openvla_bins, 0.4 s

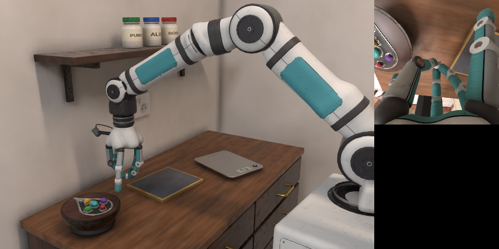R -177 144 1067, 1 96 28, 97 -7 21, 7, tips 0 -11 147, 100 -32 140, 7 9 147, -7 10 147, -90 -30 145. Base. Camera 540, -1 -96 -28

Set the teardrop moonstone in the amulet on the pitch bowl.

72 142 80 127 47 104 0 128 128 128 128 128 128 128 128 128 128 128 128 128 128 128 128 128 128
